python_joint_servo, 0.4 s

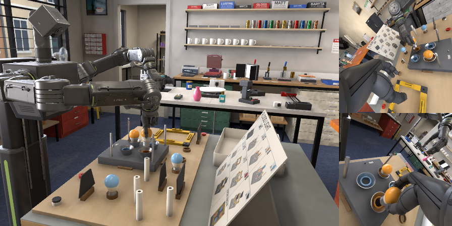R joints 94 29 -94 71 128 -75 -72, 551 -76 144, 1 0 -100, -31 95 -1, 37, tips 13 14 104, 20 63 105, 5 63 105, -8 35 47, -18 35 43. L joints 126 62 -113 114 105 -56 7, 490 195 249, 0 0 -100, -73 68 0, 49, tips 13 -9 104, 20 -70 105, 5 -70 106, -8 -34 55, -18 -32 50. Torso joints 733. Base. Camera 859 -964 476, -23 94 -26, 97 25 3
right.servo_j([1.634, 0.512, -1.648, 1.239, 2.238, -1.303, -1.255])
right.gripper.move(0.037)
right.move_thumb(0.013, 0.014, 0.104)
right.move_index(0.020, 0.063, 0.105)
right.move_middle(0.005, 0.063, 0.105)
right.move_ring(-0.008, 0.035, 0.047)
right.move_little(-0.018, 0.035, 0.043)
left.servo_j([2.207, 1.088, -1.968, 1.983, 1.830, -0.971, 0.114])
left.gripper.move(0.049)
left.move_thumb(0.013, -0.009, 0.104)
left.move_index(0.020, -0.070, 0.105)
left.move_middle(0.005, -0.070, 0.106)
left.move_ring(-0.008, -0.034, 0.055)
left.move_little(-0.018, -0.032, 0.050)
torso.move(0.733)
base.move(0.000, 0.000, 0.000)

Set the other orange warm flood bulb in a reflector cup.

right.servo_j([1.610, 0.515, -1.653, 1.244, 2.232, -1.299, -1.277])
right.gripper.move(0.022)
right.move_thumb(0.014, 0.028, 0.102)
right.move_index(0.019, 0.055, 0.104)
right.move_middle(0.005, 0.055, 0.103)
right.move_ring(-0.008, 0.035, 0.048)
left.servo_j([2.207, 1.089, -1.968, 1.984, 1.830, -0.971, 0.115])
left.move_thumb(0.014, -0.008, 0.104)
left.move_little(-0.018, -0.033, 0.049)
